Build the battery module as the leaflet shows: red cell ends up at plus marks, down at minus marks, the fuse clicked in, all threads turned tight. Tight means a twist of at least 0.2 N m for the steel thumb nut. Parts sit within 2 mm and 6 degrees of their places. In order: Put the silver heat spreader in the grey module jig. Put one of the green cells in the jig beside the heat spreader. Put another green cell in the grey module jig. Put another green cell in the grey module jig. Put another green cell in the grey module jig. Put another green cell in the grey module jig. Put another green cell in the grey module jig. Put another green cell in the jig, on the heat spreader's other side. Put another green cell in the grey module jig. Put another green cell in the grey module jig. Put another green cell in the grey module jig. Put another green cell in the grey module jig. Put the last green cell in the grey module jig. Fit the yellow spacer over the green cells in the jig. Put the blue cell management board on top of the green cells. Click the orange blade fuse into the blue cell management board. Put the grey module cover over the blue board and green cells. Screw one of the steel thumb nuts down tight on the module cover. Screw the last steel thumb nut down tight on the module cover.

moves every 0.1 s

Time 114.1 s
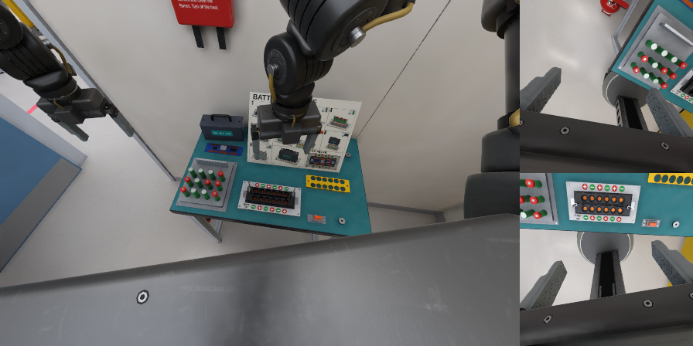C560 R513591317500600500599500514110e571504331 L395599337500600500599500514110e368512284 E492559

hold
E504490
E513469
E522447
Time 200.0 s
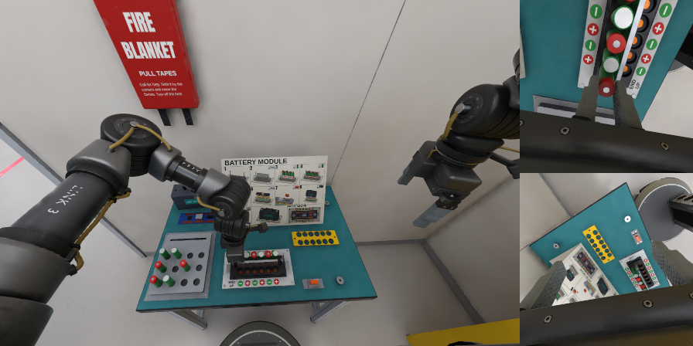C545 R586587314500600500476500403110e636507279 L482660312500600500505500400020e434558327 E498545

L499502500
L499504500
L499506500
L500506500
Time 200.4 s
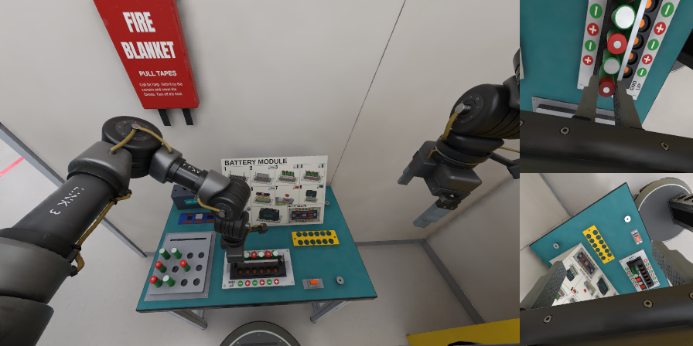C545 R586587314500600500476500403110e636507279 L482662312500600500505500400020e434559327 E498545

L500505500
L499505500
L499505499
L499504499
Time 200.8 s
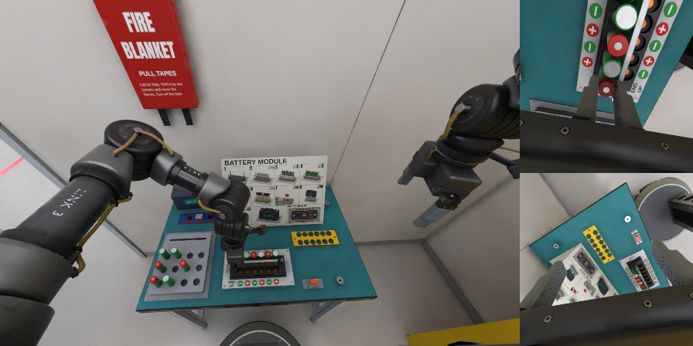C545 R586587314500600500476500403110e636507279 L482664312500600500505500400020e433561327 E498545

hold
hold
L500501500500500501510
L500501500500500501505
hold
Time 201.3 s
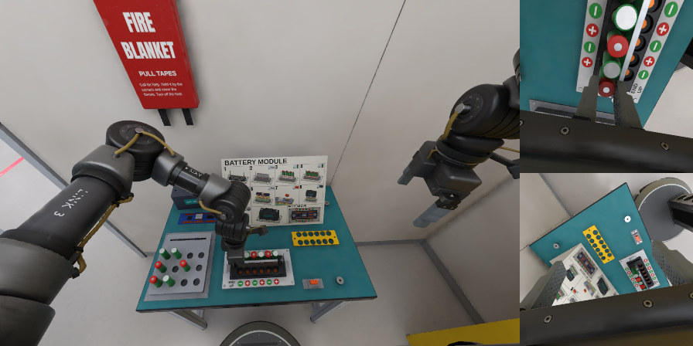C545 R586587314500600500476500403110e636507279 L482664312500600500505500400021e434561327 E498545

hold
hold
L500499500
L500498500
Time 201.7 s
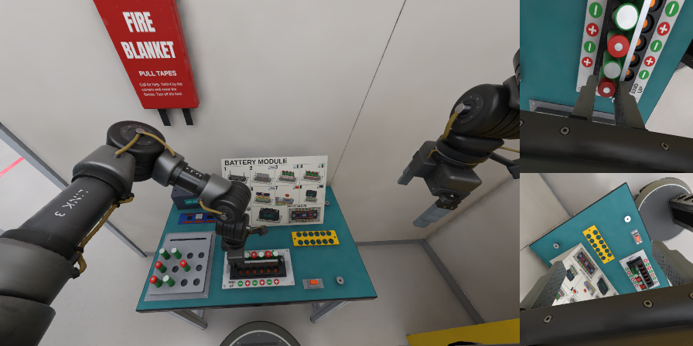C545 R586587314500600500476500403110e636507279 L482665312500600500505500400025e434561327 E498545

L500491500
L500482500
L500466500
L499454500e495460500
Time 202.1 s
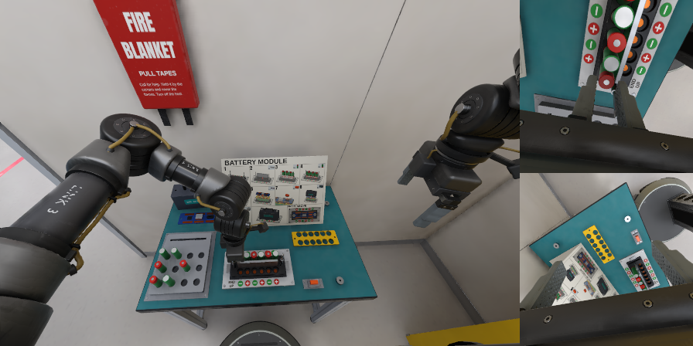C545 R586587314500600500476500403110e636507279 L482658312500600500505500400025e433556327 E498545

L495445499e489451498
L488447498500500500507e483453495
L471468496e469470494
L454495495499500500500
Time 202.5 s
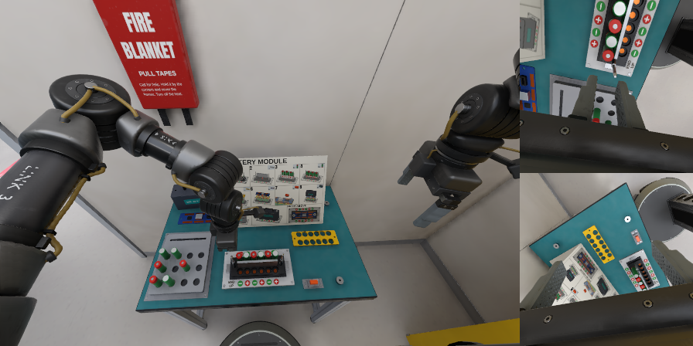C545 R586587314499600500476500403110e636507279 L477638312500600501505501400027e426539326 E498545

L444516494
L443524494
L444527493
L445526493
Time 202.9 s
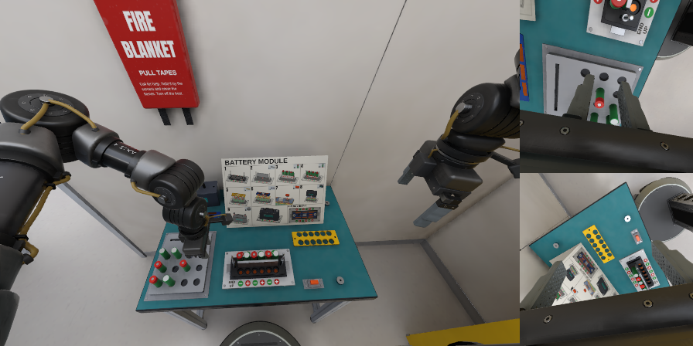C545 R586587314500600500476500403110e636507278 L456646309500600500505500400032e405546322 E498545

L447525493e445520478
L450524494e452516477
L465522496e467515483
L481519498
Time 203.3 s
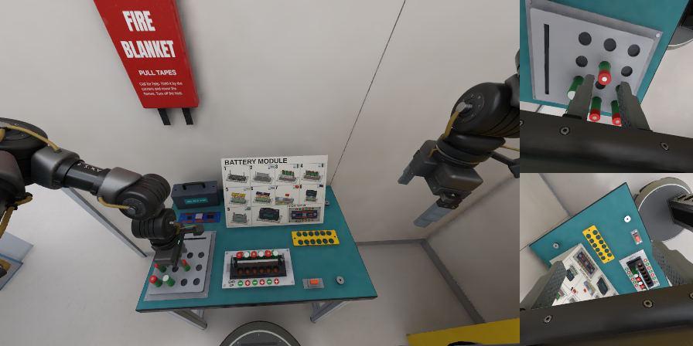C545 R586587314500600500476500403110e636507279 L437656307500600500505500400032e386553314 E498545

L494512500
hold
hold
L500499499
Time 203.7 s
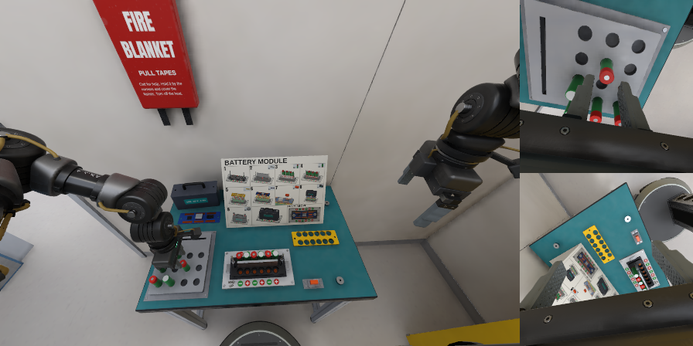C545 R586587314500600500476500403110e636507279 L435659307500600500505500400032e384556312 E498545

hold
L499504500
L500512500
L501519500e496523497
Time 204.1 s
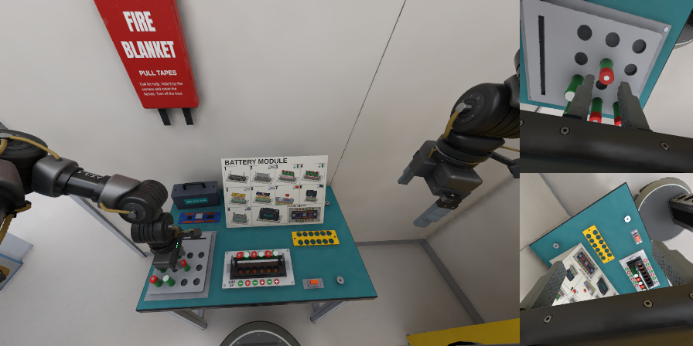C545 R586587314500600500476500403110e636507279 L435661307500600500505500400032e384557312 E498545

L501521500e496528495
L499516500
L499508499
L500501500
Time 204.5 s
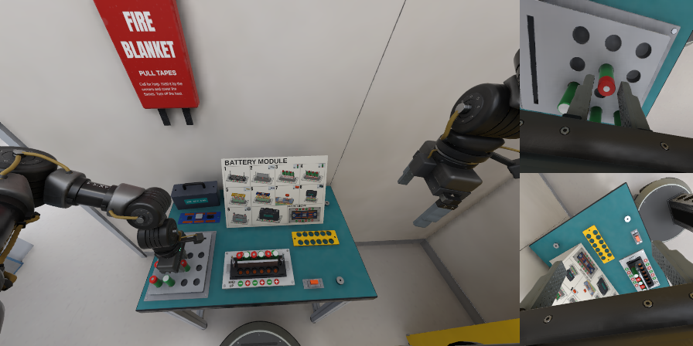C545 R586587314500600500476500403110e636507279 L435667306500600500505500400032e383565311 E498545

hold
L501500500500500500478
hold
hold
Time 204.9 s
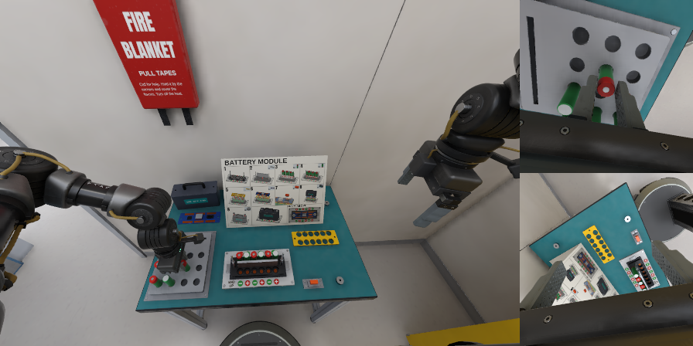C545 R586587314500600500476500403110e636507279 L435667306500600500505500400021e383565311 E498545

hold
L500499500
L500493500
L500484500
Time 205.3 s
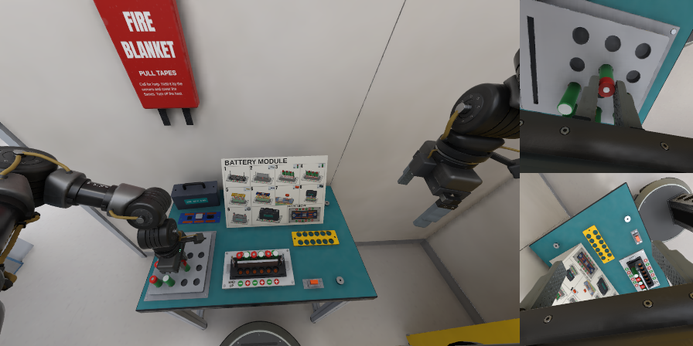C545 R586587314500600500476500403110e636507279 L435666306500600500505500400020e383565311 E498545

L500470500
L500458500
L501449500
L504446500e504454500
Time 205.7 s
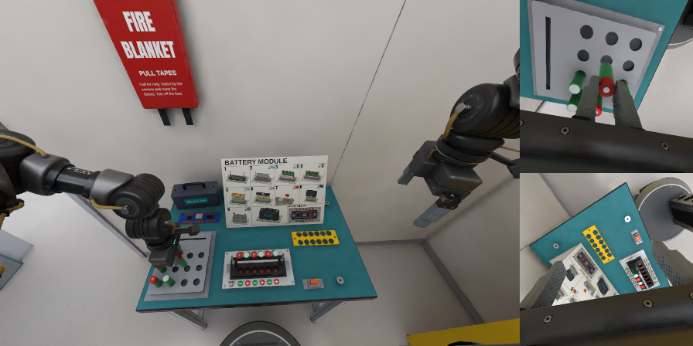C545 R586587314500600500476500403110e636507279 L435651306500600500505500400020e382553311 E498545

L517451499e516456507
L532460499e535462516
L547476499e551476524
L556489499e562488526
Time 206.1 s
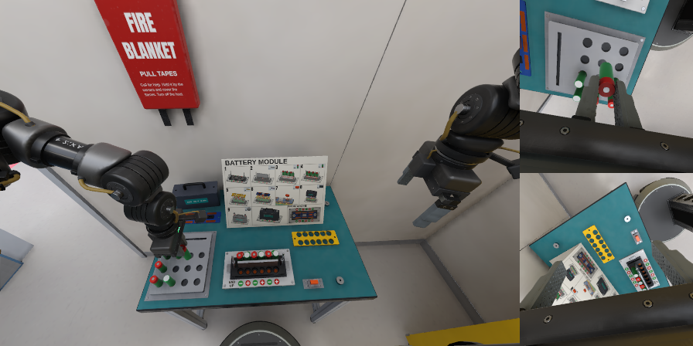C545 R586587314500600500476500403110e636507279 L446636306500600500505500400020e394539316 E498545

L558498499e563497524
L558499499e563499519
L558498498e563499514
L557499497e562500509
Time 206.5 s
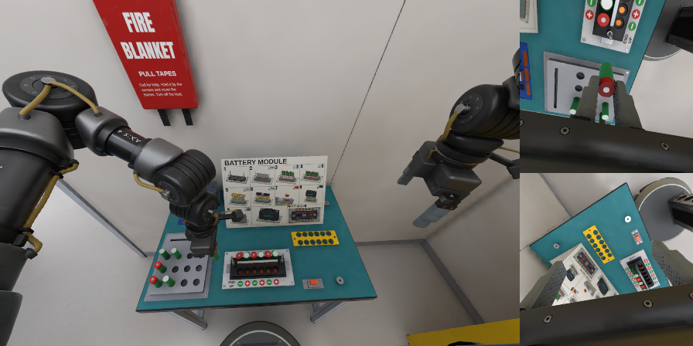C545 R586587314500600500476500403110e636507279 L469635306499600500505500400020e419537324 E498545

L558498498
L558499499
L558498499
L557500499
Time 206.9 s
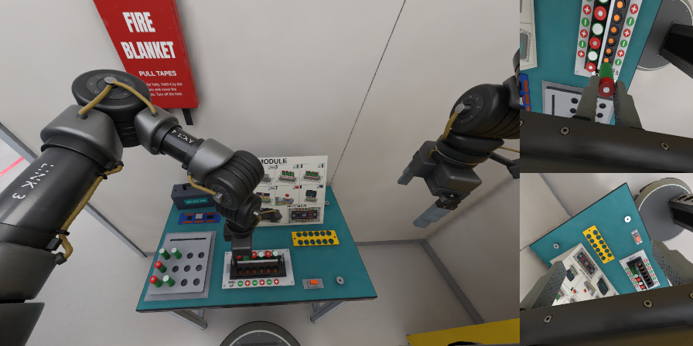C545 R586587314500600500476500403110e636507279 L492634305499600500505500400020e442538326 E498545

L555505498
L551513498e548510492
L536526499
L521539500
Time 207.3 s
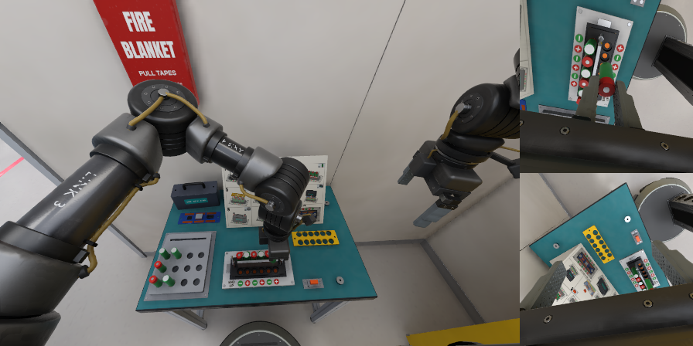C545 R586587314500600500476500403110e636507279 L512639305499600499505499400020e461542323 E498545

L508548500
L501548501
L498538501
L498525500
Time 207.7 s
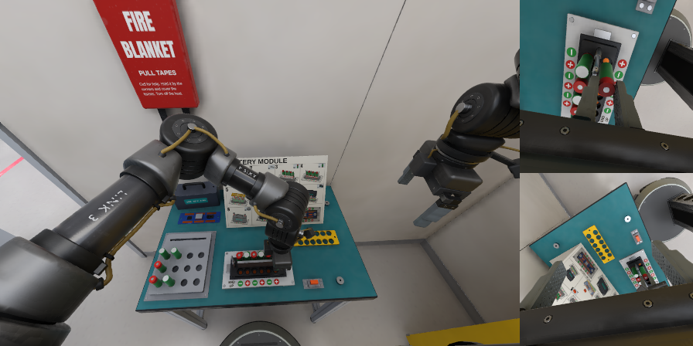C545 R586587314500600500476500403110e636507278 L514657305500600499505499400020e465557323 E498545

L499512499e498513500
Le499507500
L499500500
hold
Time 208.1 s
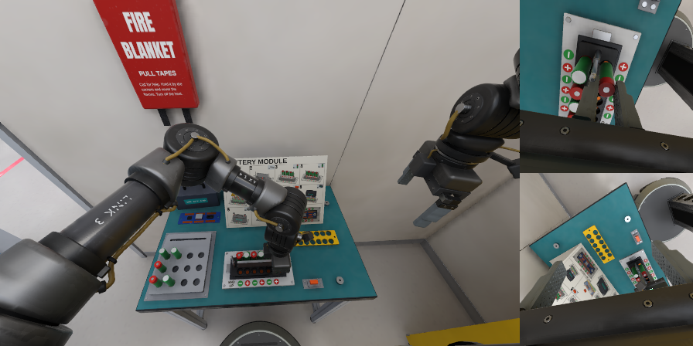C545 R586587314500600500476500403110e636507279 L514660305500600500505500400020e464560323 E498545

hold
L500501500
L501503500
L501505501
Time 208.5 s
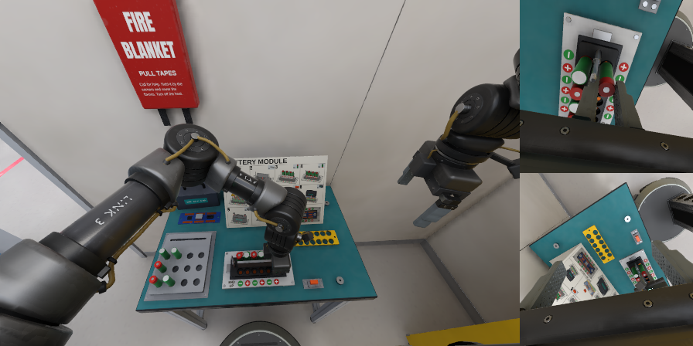C545 R586587314500600500476500403110e636507279 L514661305500600500505500400020e464561323 E498545

L500505501
L500505500
L500505500
L500506500
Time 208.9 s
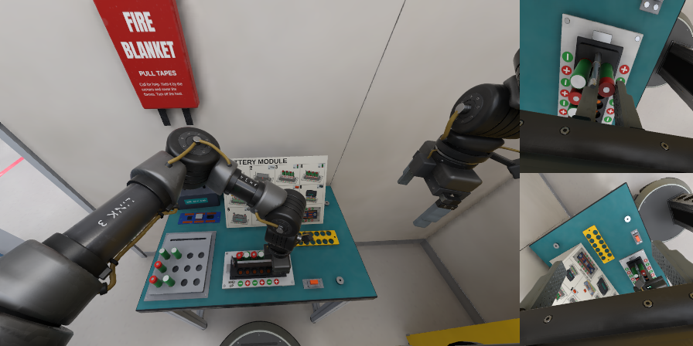C545 R586587314500600500476500403110e636507279 L514663305500600500505500400020e465563322 E498545

L500506500e497509500
L500504500e497509500
hold
L499502500
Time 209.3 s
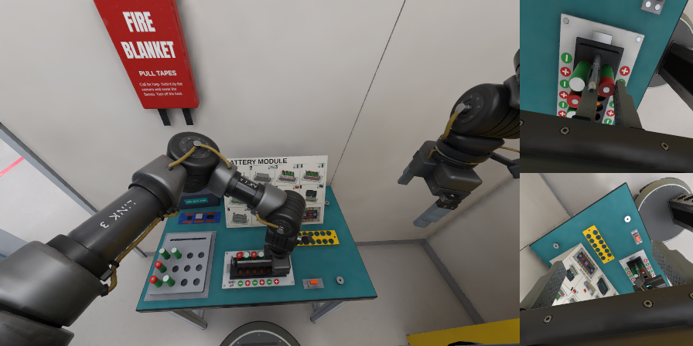C545 R586587314500600500476500403110e636507279 L514664305500600500505500400020e464565322 E498545

hold
hold
L500500500
hold
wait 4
